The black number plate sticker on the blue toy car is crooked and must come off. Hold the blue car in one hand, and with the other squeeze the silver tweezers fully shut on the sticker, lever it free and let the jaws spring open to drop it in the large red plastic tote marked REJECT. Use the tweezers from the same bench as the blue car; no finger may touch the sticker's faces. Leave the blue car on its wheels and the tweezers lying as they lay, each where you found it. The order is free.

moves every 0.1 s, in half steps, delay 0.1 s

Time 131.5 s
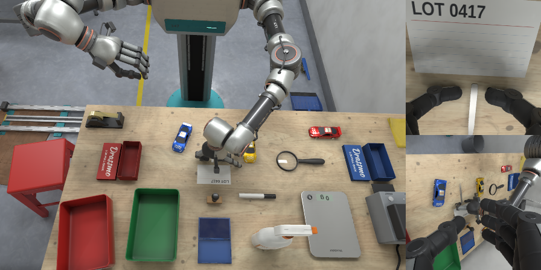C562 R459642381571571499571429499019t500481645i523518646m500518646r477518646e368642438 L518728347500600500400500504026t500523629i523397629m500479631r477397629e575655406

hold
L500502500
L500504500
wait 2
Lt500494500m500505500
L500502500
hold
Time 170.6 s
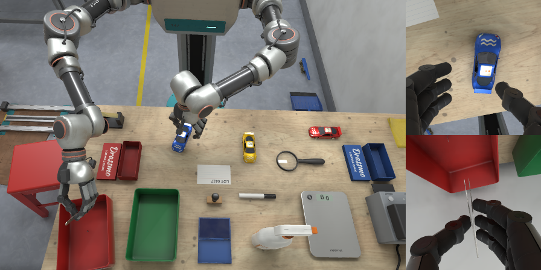C562 R421683291502558419600492498002t500489645i523508647m500509647r477509647e394640419 L496700368500600499406500534058t500538645i523464646m500463646r477464646e570638407

R584518556523500499500e519470498 L606478503
R584516558523502497500 L605478505
R583516558523502497500 L605478507
R584518556523500497500 L603478505
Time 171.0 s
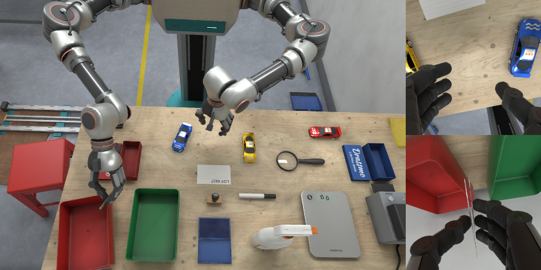C562 R439687303503571429600492495002t500489645i523508647m500508647r477509647e397633419 L519695369500600499406500533058t500538645i523464646m500463646r477464646e592635411

R586518556523500499500 L603478505
R584518556523500499500e541482489 L605478505
R584518556523500497500e546484488 L605478505
R584516556523502497500e548488488 L603478507
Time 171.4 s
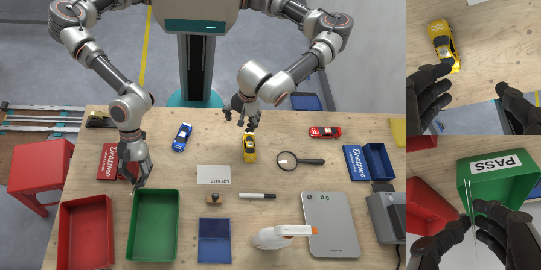C562 R457691316504581442599491494002t500489645i523508647m500508647r477509647e404630418 L543690370499600499406500534058t500538645i523464646m500463646r477464646e610634420

R584516556523502499500e550494489 L603478507
R582516555523500499500e552494489 L603478505
R582518555523500497500 L603478505
R582516555523502497500 L605478505
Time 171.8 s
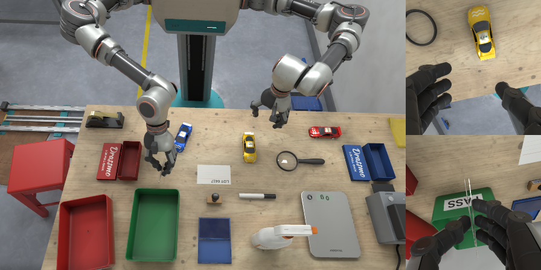C562 R476695329504590457599491491002t500489645i523508647m500508647r477509647e415628415 L566685372499600499406500534058t500538645i523464646m500463646r477464646e625634430

R582518555523502499500 L603478505
R582516555523500499500 L591480504e534496540
R582518555523500499500 L573484504
R580518555521502498500e562508495 L540490503
